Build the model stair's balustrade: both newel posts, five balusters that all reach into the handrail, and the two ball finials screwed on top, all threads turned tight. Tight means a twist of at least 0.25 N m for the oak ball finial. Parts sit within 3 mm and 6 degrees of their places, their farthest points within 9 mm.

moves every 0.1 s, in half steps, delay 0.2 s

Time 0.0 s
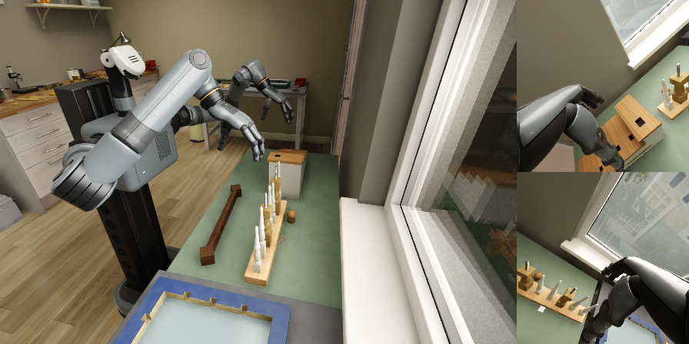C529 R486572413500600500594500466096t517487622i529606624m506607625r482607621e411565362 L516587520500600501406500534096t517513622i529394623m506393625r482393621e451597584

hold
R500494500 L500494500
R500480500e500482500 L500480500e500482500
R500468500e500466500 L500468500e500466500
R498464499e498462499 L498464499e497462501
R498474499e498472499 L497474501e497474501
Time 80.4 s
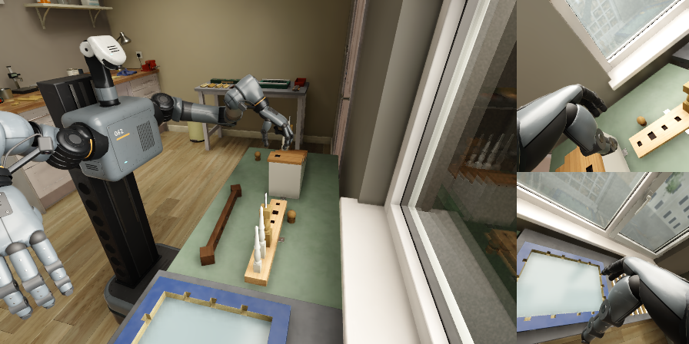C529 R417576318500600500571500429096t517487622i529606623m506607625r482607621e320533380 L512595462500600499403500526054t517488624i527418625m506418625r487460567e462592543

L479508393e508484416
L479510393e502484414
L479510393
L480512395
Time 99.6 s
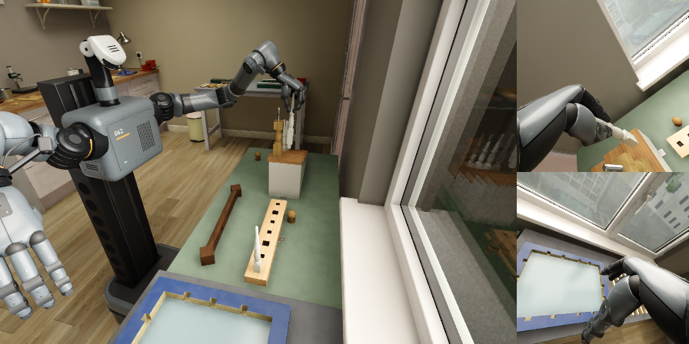C529 R417576318500600500571500429096t517487622i529606623m506607625r482607621e320533380 L532570506503600501403502526005t517467624i524445624m506445626r486457557e456573567

L462538567t500491497m500507496e444512574
L457554549500500500500t500492498
L465562526
L474562509m500507497
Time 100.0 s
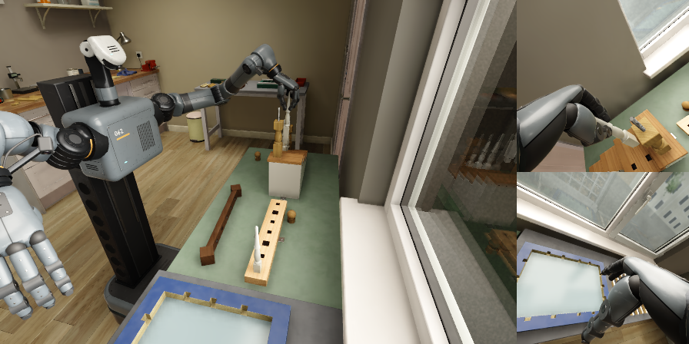C529 R417576318500600500571500429096t517487622i529606623m506607625r482607621e320533380 L526576520504600502403503526006t517467624i524445624m506445626r486457556e444575582

L487554494
L496542489
L498528490
L498516495
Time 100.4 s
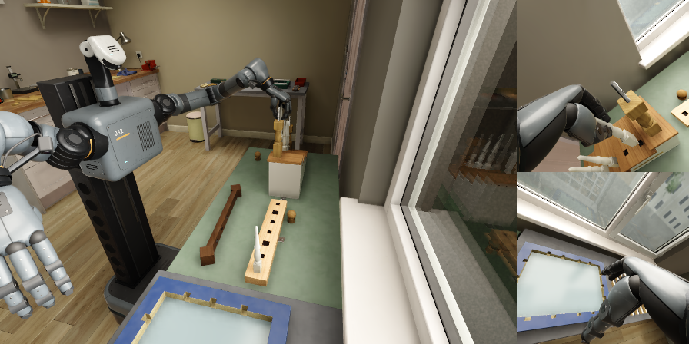C529 R417576318500600500571500429096t517487622i529606623m506607625r482607621e320533380 L522589521504600502404503526006t517467624i524445624m506446626r486457556e439578587

L499506497
hold
L500500500
hold
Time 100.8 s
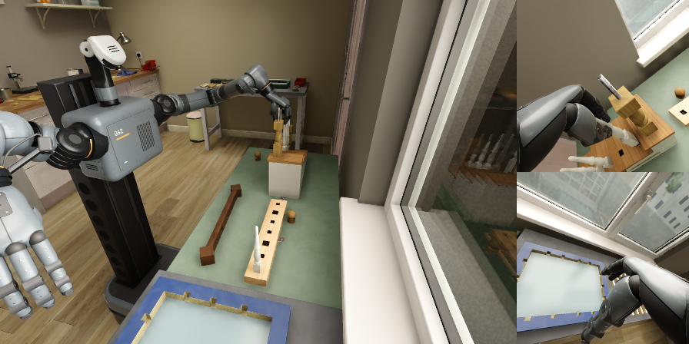C529 R417576318500600500571500429096t517487622i529606623m506607625r482607621e320533380 L521592520503600502403503526006t517467624i524445624m506446626r486457556e439579587

hold
L505504504
L508508508
L507512505
L504512502
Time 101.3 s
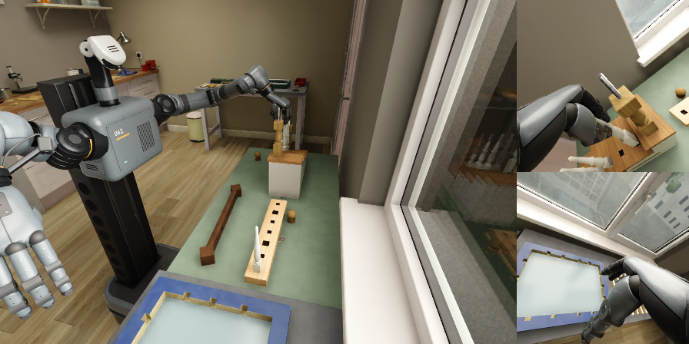C529 R417576318500600500571500429096t517487622i529606623m506607625r482607621e320533380 L522593521503600502403503526006t517467624i524445624m506446626r486457556e439579587

L500512500
L498510499
L498510499
L500510500
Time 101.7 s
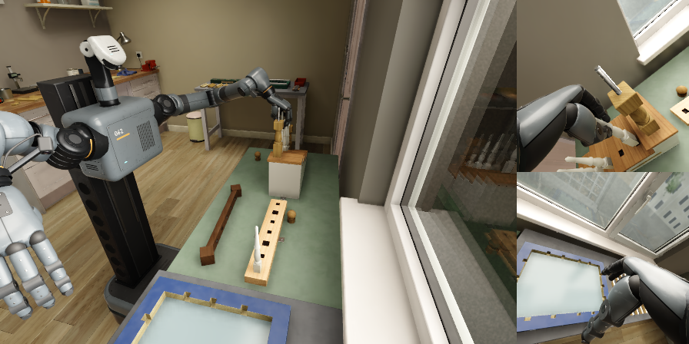C529 R417576318500600500571500429096t517487622i529606623m506607625r482607621e320533380 L522595521503600502403503526006t517467624i524445624m506446626r486457556e438580588

hold
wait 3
Lt501489497m500508496
hold
Lt501488496m500509495
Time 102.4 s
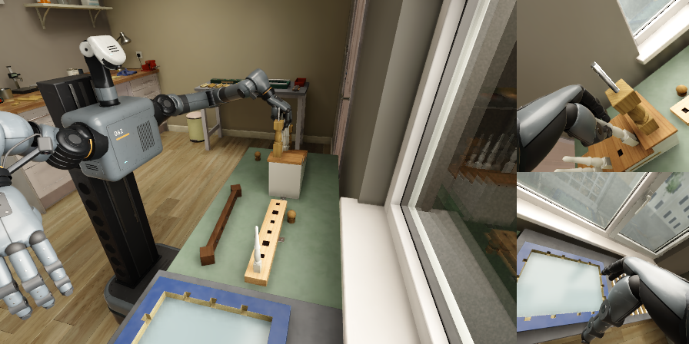C529 R417576318500600500571500429096t517487622i529606623m506607625r482607621e320533380 L522596521503600502403503526006t517467624i524445624m506446626r486457556e438580588

hold
hold
L498504499
L495508496
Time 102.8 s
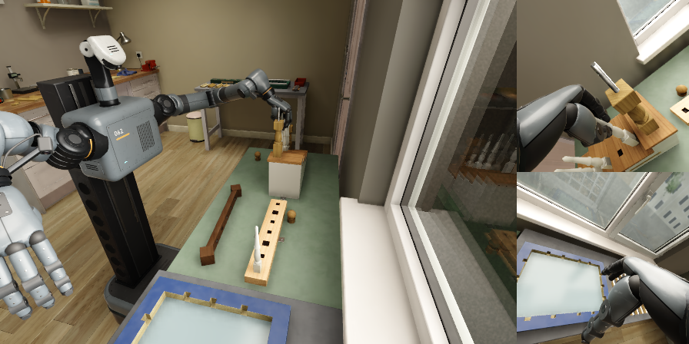C529 R417576318500600500571500429096t517487622i529606623m506607625r482607621e320533380 L522596521503600502404503526005t517467624i524445624m506446625r486457556e438580588

L493512495
L495516496500500500500
L499518497
L498520499
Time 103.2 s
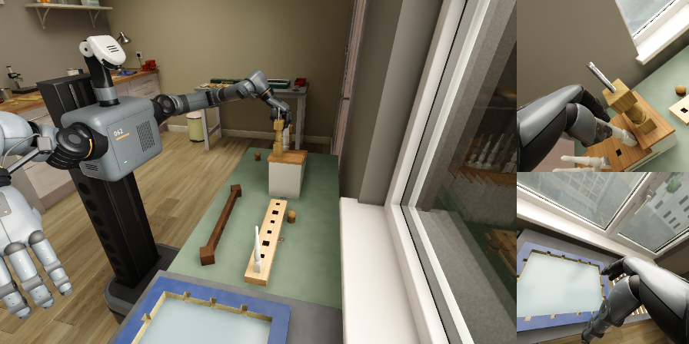C529 R416576318500600500571500429096t517487622i529606623m506607625r482607621e320533380 L521597520504600502404504526006t517467624i524445624m506446625r486457556e437581588

L500522500
L502524501
L502526501
L502526501
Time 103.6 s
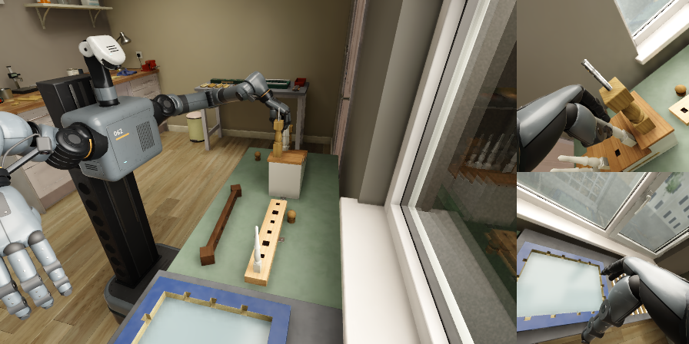C529 R416576318500600500571500429096t517487622i529606623m506607625r482607621e320533380 L521599520505600502404504526006t517467624i524445624m506446625r486457556e437581589

L500526500
L499528502
L501528503
L502528501
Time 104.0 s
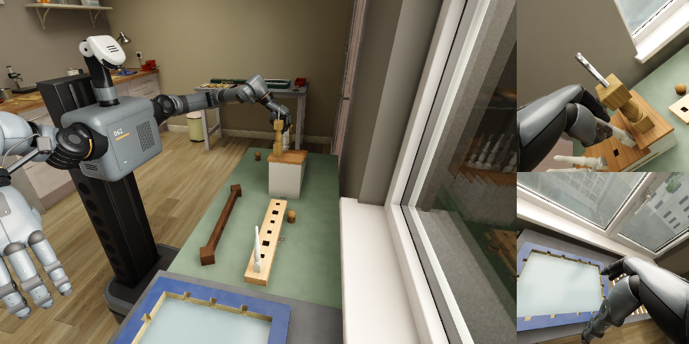C529 R416576318500600500571500429096t517487622i529606623m506607625r482607621e320533380 L521601520505600501404505526006t517467624i524445624m506445625r486457556e436582589

L500530500
L500528500t499488497
L500534500
L502538501t501488497i500505499m500509497
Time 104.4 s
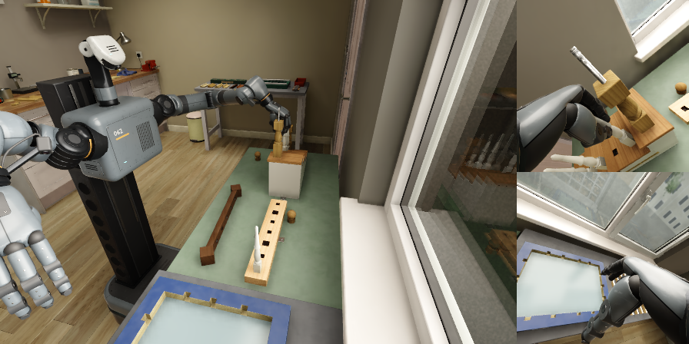C529 R416576318500600500571500429096t517487622i529606623m506607625r482607621e320533380 L521603520505600501404505526006t517467623i524444624m506444626r486457556e436583589

L504502502499500502500
L504502502500500504500
hold
hold
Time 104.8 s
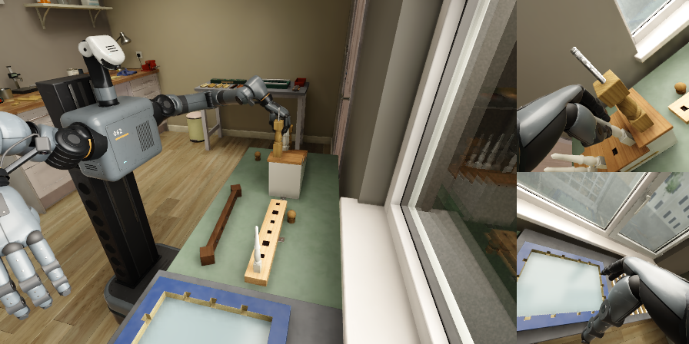C529 R417577318500600500571500429096t517487622i529606623m506607625r482607621e320533380 L522602520505600501404504526006t517467624i524445625m506445626r486457556e436582589

L498506499
hold
L500506500499500502500t500493498i500503499m500505497
L500504500t500499500i500501500m500501500
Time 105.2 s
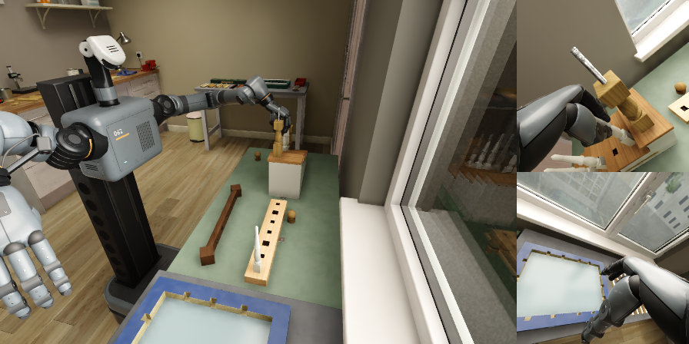C529 R416576318500600500571500429096t517487622i529606623m506607625r482607621e320533380 L521602520505600501404504526006t517467624i524445625m506445626r486457556e436582589

Lt500501500i500499500m500499500
Lt500501500i500498500m500498500
L500502500t500502500i500497500m500497500
Lt500502500i500497500m500497500
L500498500t500507499i501491499m500490499r500501503
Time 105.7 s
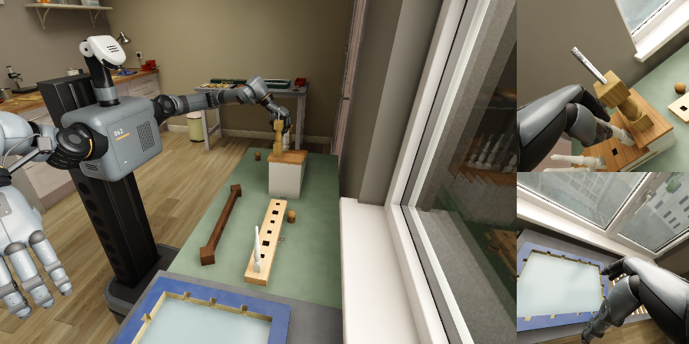C529 R416576318500600500571500429096t517487622i529606623m506607625r482607621e320533380 L521602520504600501404504526010t517469624i524443625m506443626r486457556e436582589

L500496500t500511499i501489500m500485498r500501505
L500486500t500507500i501491500m500489499r500500506
L500472500t500502500m500496499r500501506
L500454500t500497500m500501500r500501505
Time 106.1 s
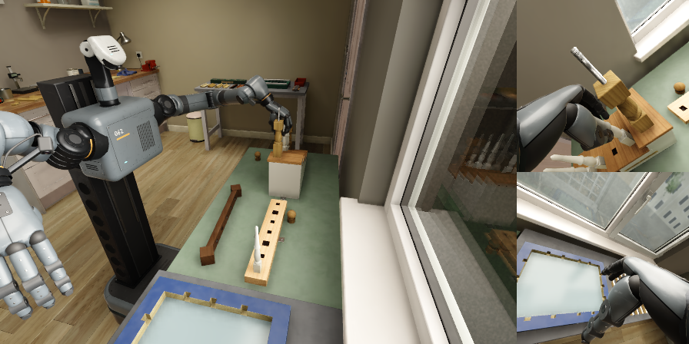C529 R417576318500600500571500429096t517487622i529606623m506607625r482607621e320533380 L521602520504600501404503526029t517477623i525433625m506431625r487458560e437582589

L503430499m500502500r500501504
L506418496
L518418488
L535434476
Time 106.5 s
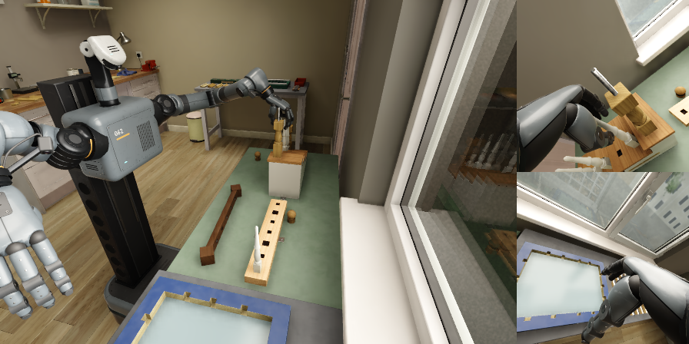C529 R417576318500600500571500429096t517487622i529606623m506607625r482607621e320533380 L522590520504600501403504526029t517476623i526431625m506430625r487459566e440578586

L553458462
L564482449499500502500
L559502434
L542516422
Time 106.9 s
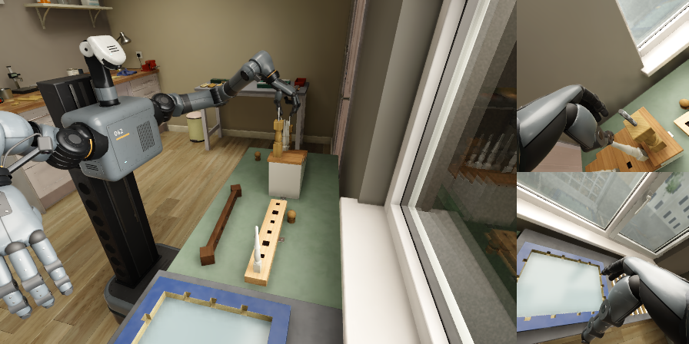C529 R417576318500600500571500429096t517487622i529606623m506607625r482607621e320533380 L531578514503600501403503526028t517475623i526431625m506431625r487459566e452576573

L519522410
L498524403
L484524397500500500500
L476526394
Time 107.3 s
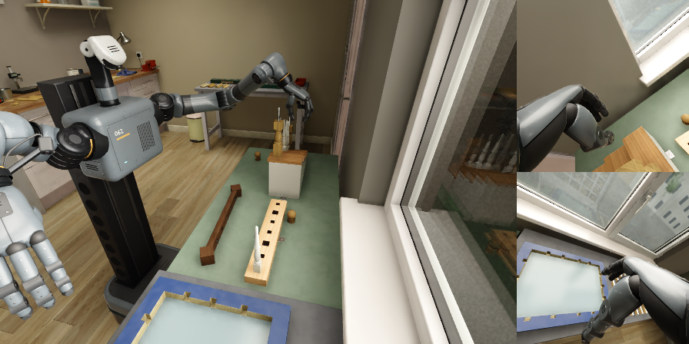C529 R417576318500600500571500429096t517487622i529606623m506607625r482607621e320533380 L538581496503600501403502526028t517475623i526431625m506431625r487459567e460578559

L474526393e518504444
L474528395
L474526395497500501500
L474526395
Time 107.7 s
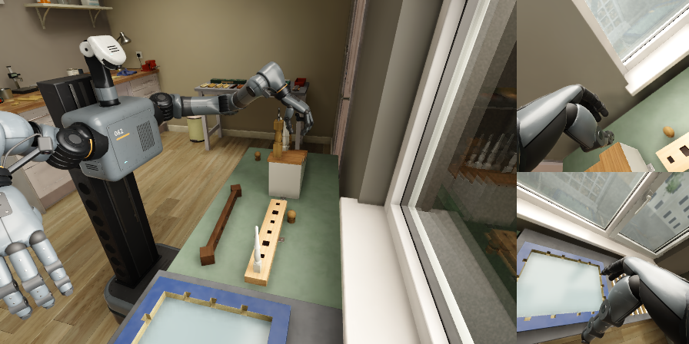C529 R417576318500600500571500429096t517487622i529606623m506607625r482607621e320533380 L533586473502600501403502526028t517475623i526431625m506431625r487459567e464579546

L474526395
L474528393
L474526393499500502500
L474526395
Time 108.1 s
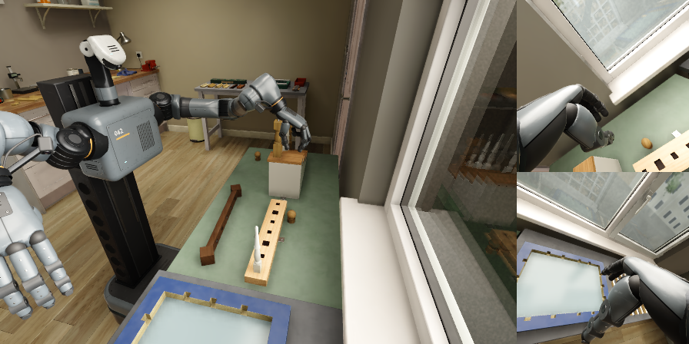C529 R417576318500600500571500429096t517487622i529606623m506607625r482607621e320533380 L527592450501600500403501526028t517475623i526431625m506431625r487459567e465580530

L474526395e490488422
L471526396e485490419
L465524400e479496419
L458524401e474494419
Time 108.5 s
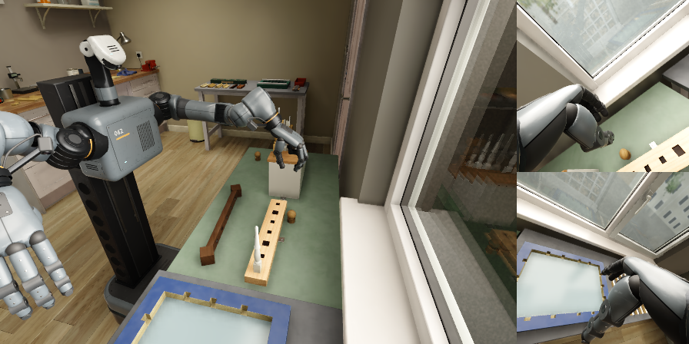C529 R417576318500600500571500429096t517487622i529606623m506607625r482607621e320533380 L521598427500600500403500526028t517475623i526431625m506431625r487459567e463579512

L449524406497500501500e472494425
L440524411
L437524414
L438528421
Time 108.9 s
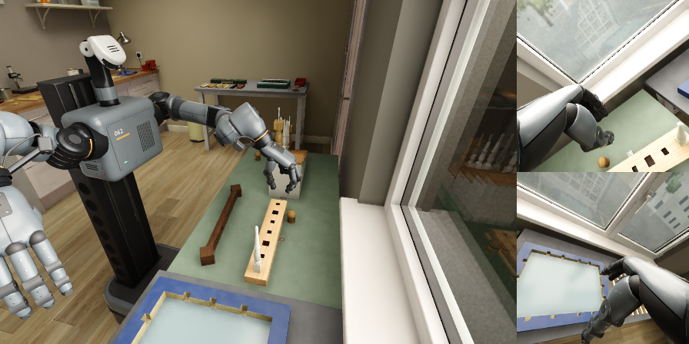C529 R417576318500600500571500429096t517487622i529606623m506607625r482607621e320533380 L511603406499600499403499526028t517475623i526431625m506431625r487459567e456578495

L444536432500500500500
L456548446
L472562464
L486574481e491516492
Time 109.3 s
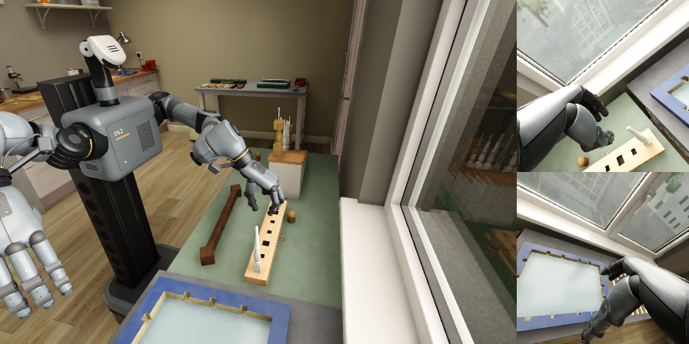C529 R416576318500600500571500429096t517487622i529606623m506607625r482607621e320533380 L498610390499600499403499526028t517475623i526431625m506431625r487459567e447579482

L496578494e500518504
L502572501e501520507
L500560500e498518506
L500544500e499508502
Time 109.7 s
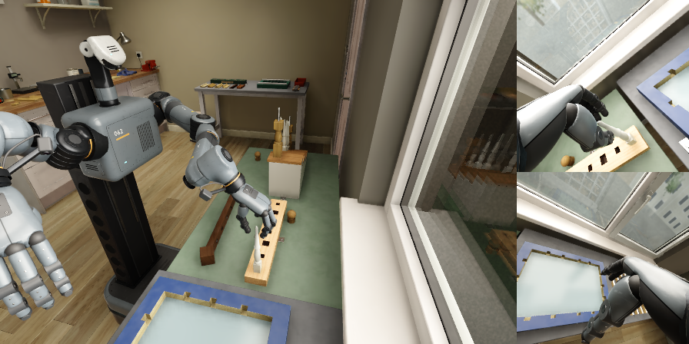C529 R417576318500600500571500429096t517487622i529606623m506607625r482607621e320533380 L495626387499600499403499526028t517475623i526431625m506431625r487459567e446583482

L500526500
L502512501
hold
hold
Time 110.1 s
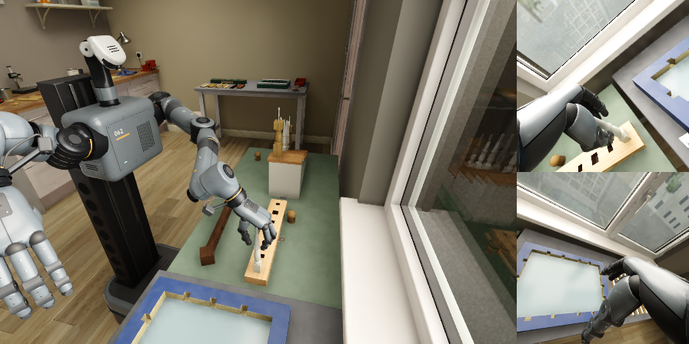C529 R417576318500600500571500429096t517487622i529606623m506607625r482607621e320533380 L495635387499600499403499526028t517475623i526431625m506431625r487459567e445585482

hold
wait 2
L501498503t500497500i500505500m500505500
Lt500496500
Li500505500m500505500
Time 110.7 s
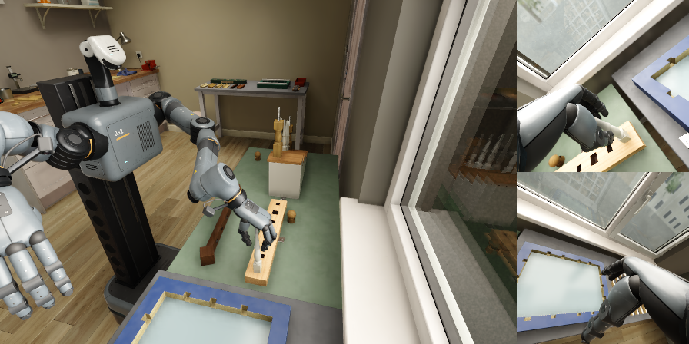C529 R417576318500600500571500429096t517487622i529606623m506607625r482607621e320533380 L495635387499600499403499526025t517474623i525433625m506433625r487459567e445585482

Lt500497500i499505500m500505500
Lt500497500i500505500m500505500
Lt500497500i499505500m500505500
Lt500496500i499506500m500505500
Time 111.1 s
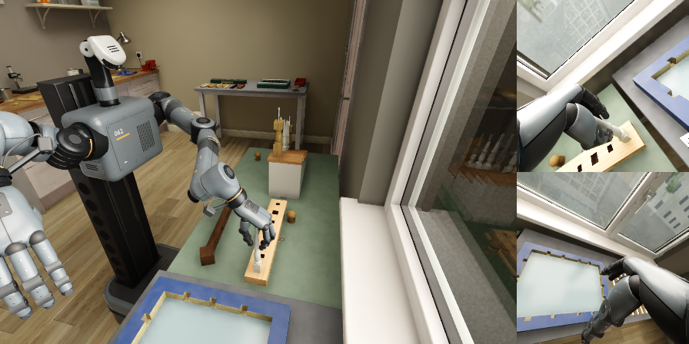C529 R417576318500600500571500429096t517487622i529606623m506607625r482607621e320533380 L495635387499600499403499526015t517470623i525439625m506439625r487459567e446585482

Li499506500m500505500
Lt500496501i499506500m500505500
Lt500499500i500502499m500501499
Lt500495498i500502498m500502498r500500499
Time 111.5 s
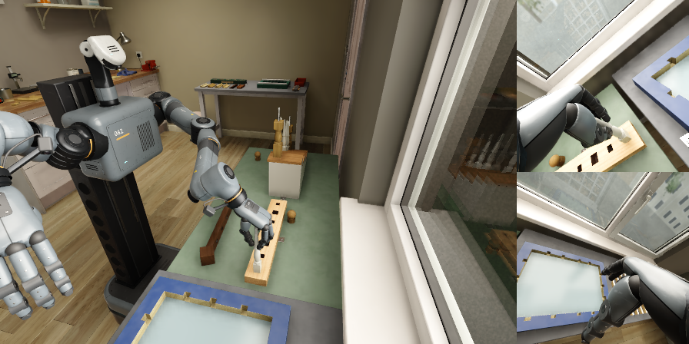C529 R417576318500600500571500429096t517487622i529606623m506607625r482607621e320533380 L495635387499600499403499526008t517468624i524445625m506444625r487459567e446585482

L499498502t501490496i500503498m500503497r500500497
L500494500t501489497i500504499m500504498
L500486500m500505498r500500497
L499472502r500500497
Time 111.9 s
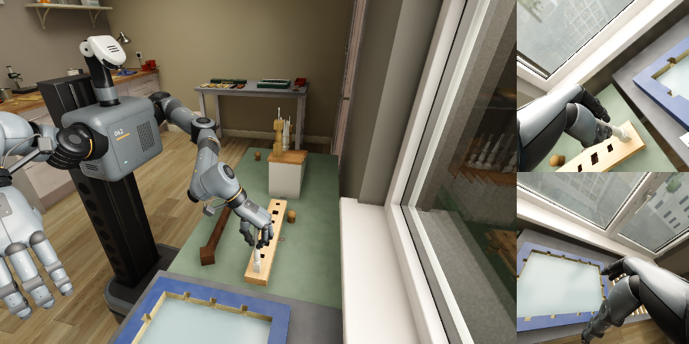C529 R417576318500600500571500429096t517487622i529606623m506607625r482607621e320533380 L495634387499600499403499526006t517467623i524445624m506443624r487459564e446585482

L501458507i500505498m500506498
L509446519t500495498i500503498m500504498r500500497
L515440535
L526440555t500494498i500503499r500500497
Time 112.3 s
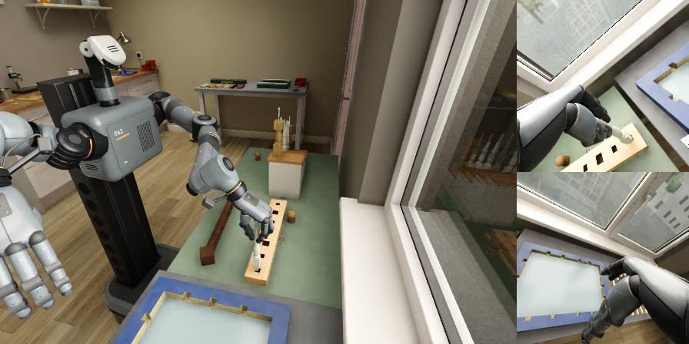C529 R417576317500600500571500429096t517487622i529606623m506607625r482607621e320533380 L496626388499600499403499526006t517467623i524445624m506443625r487459561e448582484

L533444571r500499498e546480570
L538450584t501492498r500499498
L540452589t501491498i500504499m500505498
L539454591503500499500r500499499
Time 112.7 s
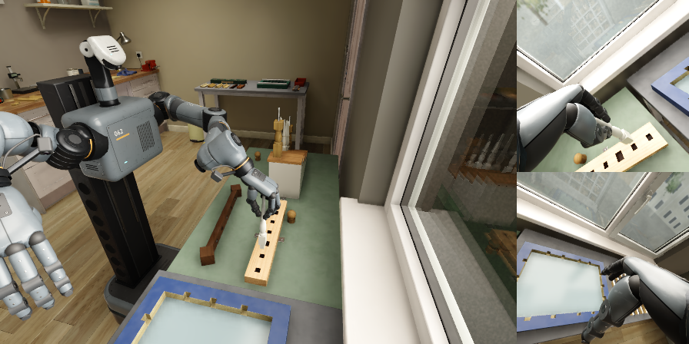C529 R417576318500600500571500429096t517487622i529606623m506607625r482607621e320533380 L502614403499600499403500526006t517467623i524445624m506443624r487458558e458578498

L539454591r500499499
L540454589e519482578
L542454590t501491497
L541454592
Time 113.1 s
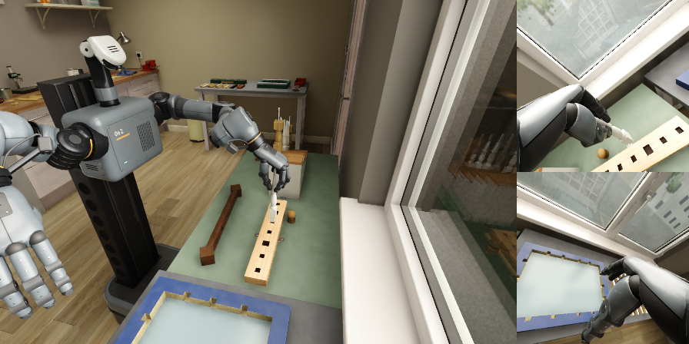C529 R417576318500600500571500429096t517487622i529606623m506607625r482607621e320533380 L511604422500600499403500526006t517466623i524445625m506443625r486457557e464576515

L539454591500500500500
L540452589
L540454589
L539458591503500499500e496482559
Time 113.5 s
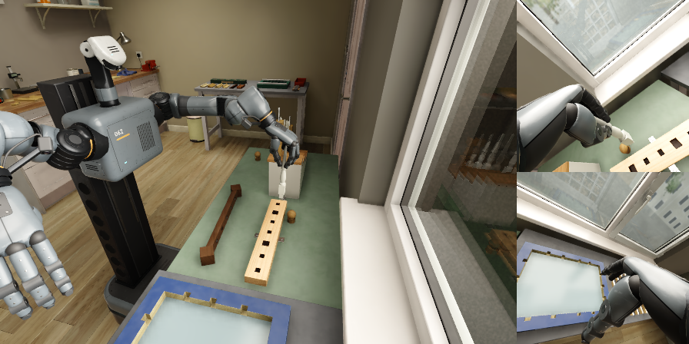C529 R417576318500600500571500429096t517487622i529606623m506607625r482607621e320533380 L520594442501600499403501526006t517466623i524445625m506443625r486457557e466573530

L538462593e493480562
L535468596
L531478600
L530488602
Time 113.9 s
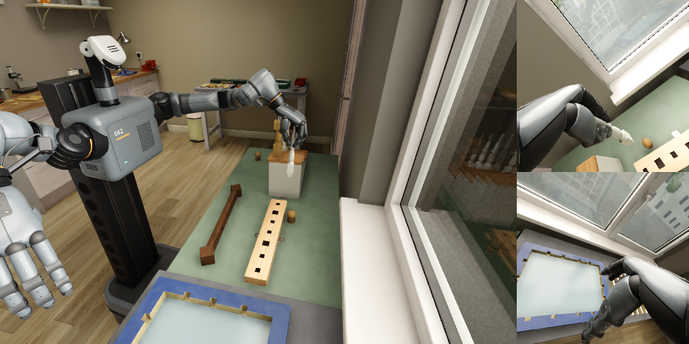C529 R417576318500600500571500429096t517487622i529606623m506607625r482607621e320533380 L529586462501600500403501526006t517466623i524445625m506443625r486457557e464570544

L528496606501500498500
L526500607
L524500606e472494564
L525498604e470490559
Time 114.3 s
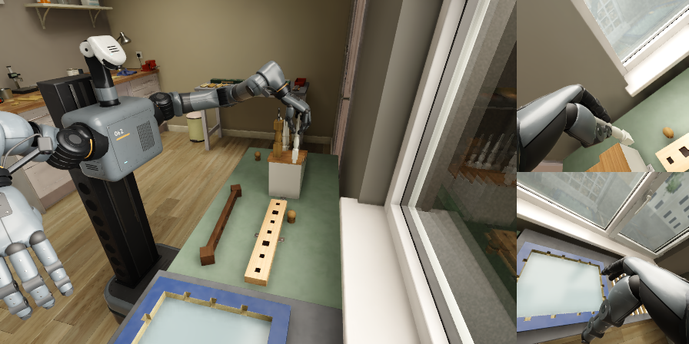C529 R417576318500600500571500429096t517487622i529606623m506607625r482607621e320533380 L535585484502600501403502526006t517466623i524445625m506443625r486457557e460571558

L525500604
L522500605501500498500
L518502604
L502506597
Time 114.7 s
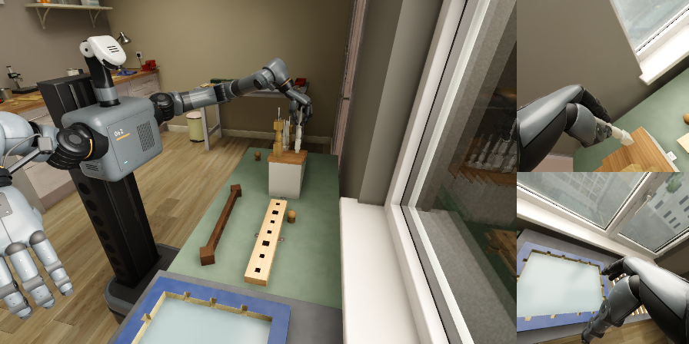C529 R417576318500600500571500429096t517487622i529606623m506607625r482607621e320533380 L541585507503600501404502526006t517466623i524445625m506443625r486457557e454569571

L480512585
L455520574501498498500
L438526563e418464569
L435530548
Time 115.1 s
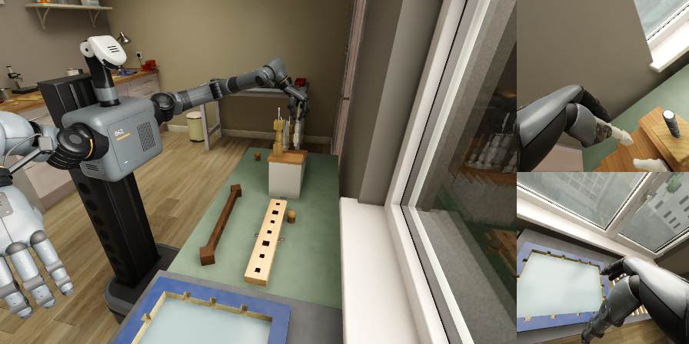C529 R417576318500600500571500429096t517487622i529606623m506607625r482607621e320533380 L537587526504600501403503526006t517466623i524445625m506443625r486457557e443567583

L445532535
L464534522502502501500
L482532512
L494524504500500500500
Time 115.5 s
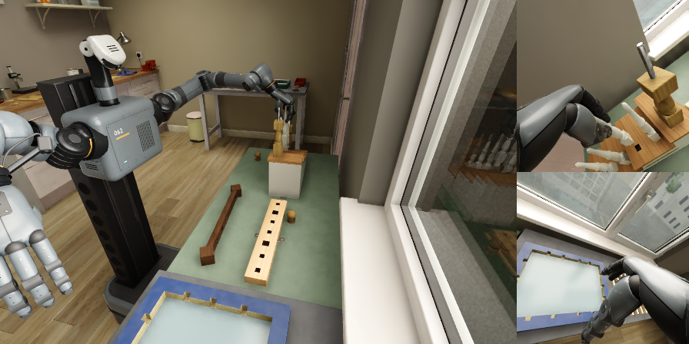C529 R416576318500600500571500429096t517487622i529606623m506607625r482607621e320533380 L526594534504600502403504526006t517466623i524445625m506443625r486457557e428558593

L499516502
hold
hold
hold
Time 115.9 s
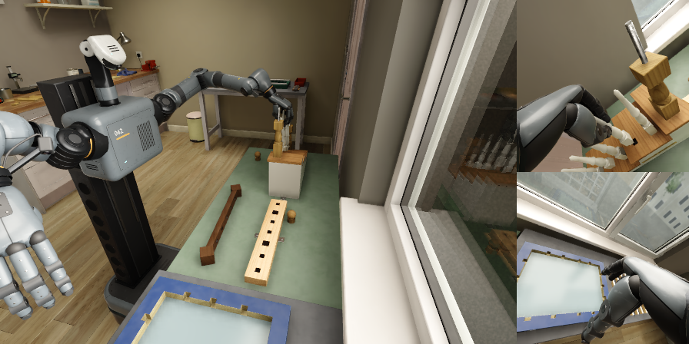C529 R417576318500600500571500429096t517487622i529606623m506607625r482607621e320533380 L525598535504600502404503526006t517466623i524445625m506443625r486457557e426557594

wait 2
L500506496
L501512494
L501514494
L501514498
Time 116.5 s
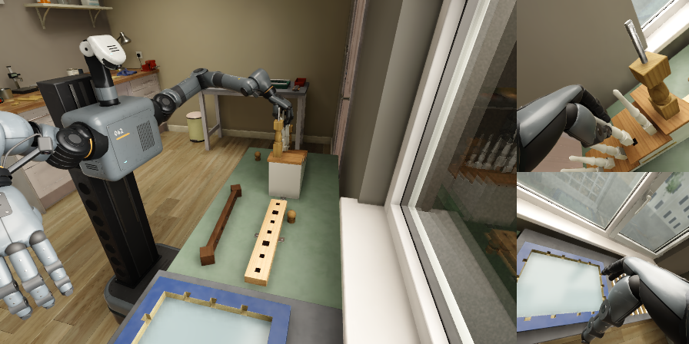C529 R417576318500600500571500429096t517487622i529606623m506607625r482607621e320533380 L525599534504600502403503526006t517466623i524445625m506443625r486457557e426558593

L500512500
L500510500
L500510500
L500510500
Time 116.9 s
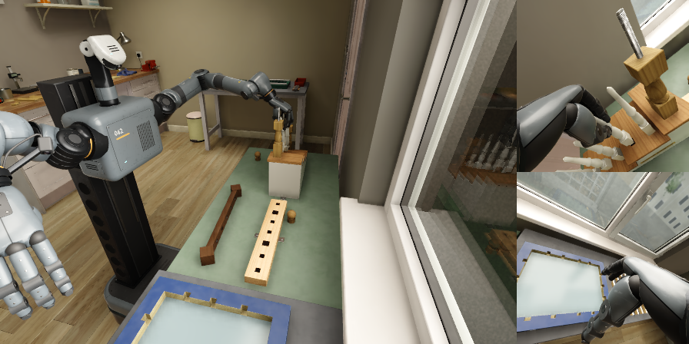C529 R417576318500600500571500429096t517487622i529606623m506607625r482607621e320533380 L525602534504600502404504526006t517466623i524445625m506443625r486457557e427559593

L500506500
hold
L499502502
hold
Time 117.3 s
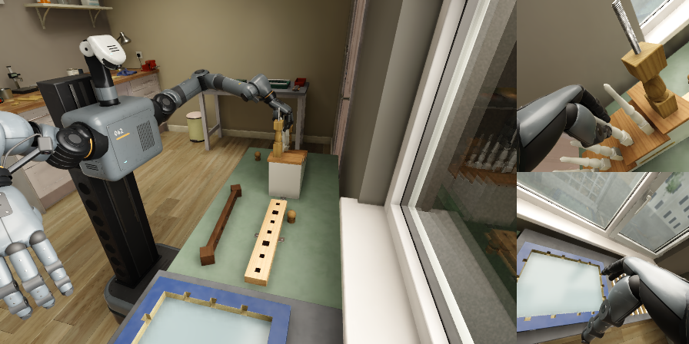C529 R417576318500600500571500429096t517487622i529606623m506607625r482607621e320533380 L525603533504600502404504526005t517466623i524445625m506443625r486457557e427559594

hold
L500502500
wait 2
L500504500
L499506502
L498510504
L498514506
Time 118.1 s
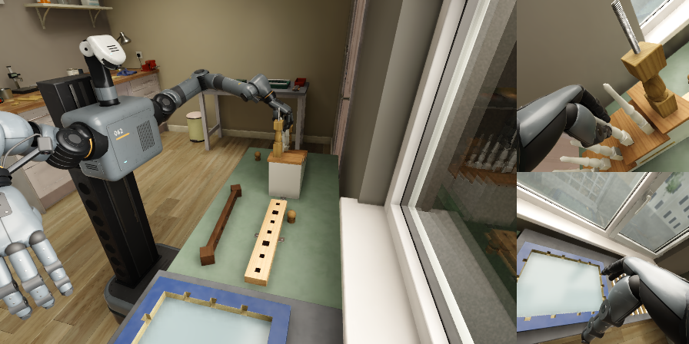C529 R416576318500600500571500429096t517487622i529606623m506607625r482607621e320533380 L525603534504600502404504526006t517466623i524445625m506443625r486457557e426559594

L499518506
L500522504
L501524503
L502526501
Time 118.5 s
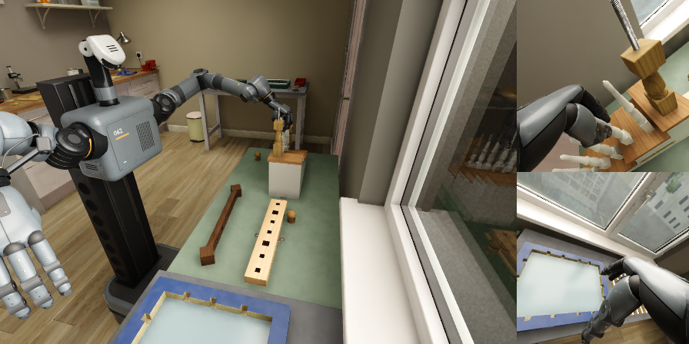C529 R416576318500600500571500429096t517487622i529606623m506607625r482607621e320533380 L525604534505600502404504526006t517466623i524445625m506443625r486457557e426558594

L500524500
L499526502
L499530502
L501530503
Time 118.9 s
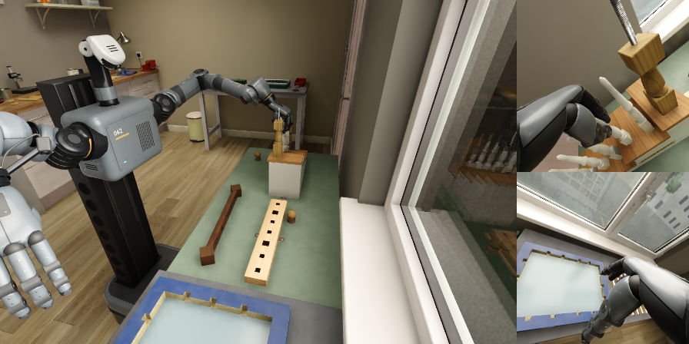C529 R416576317500600500571500429096t517487622i529606623m506607625r482607621e320533380 L524606534505600502404505526005t517466623i524446624m506442625r486457557e426559594

L501530503
L502530501
L500532500
L501532503
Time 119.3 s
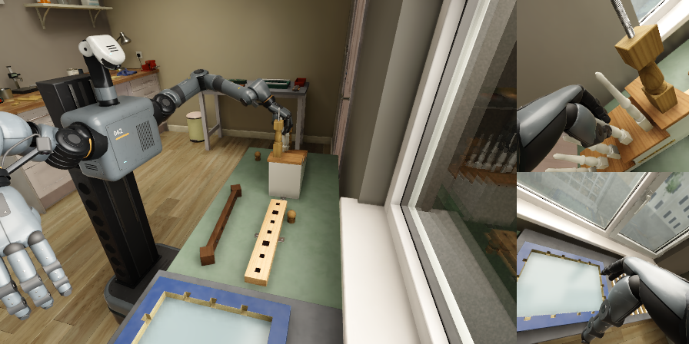C529 R416576318500600500571500429096t517487622i529606623m506607625r482607621e320533380 L525609534505600502404505526005t517466623i524446624m506442625r486457557e426559594

L501532503t500492498m500507497
L501536503
L504504502499500502500
hold
